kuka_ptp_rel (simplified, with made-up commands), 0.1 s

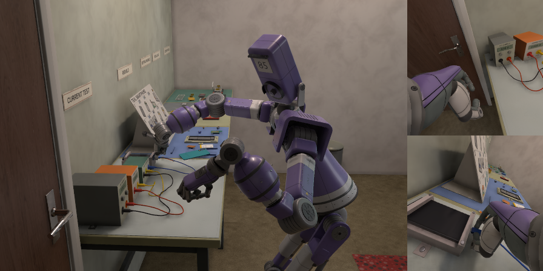R joints 119 29 -124 60 -108 82 -42, 645 -348 966, 25 -6 -97, -12 -99 3, 2, tips 14 34 106, 18 58 109, 7 45 63, -10 43 56. L joints 36 55 27 116 68 -99 27, 430 393 1102, 5 -28 -96, -98 -17 0, 12, tips 17 -28 107, 17 -66 107, 6 -44 74, -10 -40 66. Torso joints 461. Base. Camera 389 1533 1667, 1 -96 -29, -100 0 -2

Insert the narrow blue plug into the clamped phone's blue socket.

R: PTP_REL {A1 0.43, A2 0.82, A3 -0.17, A4 1.74, A5 -0.28, A6 0.20, A7 0.85}
R: GRIP(0.1)
R: SET_thumb({thumb_x -3.5, thumb_y -11.7, thumb_z 7.0})
R: SET_index({index_x -3.1, index_y 11.1, index_z 8.8})
L: PTP_REL {A1 -0.11, A2 -0.03, A3 0.20, A4 0.14, A5 0.04, A6 -0.08, A7 0.02}
L: GRIP(11.9)
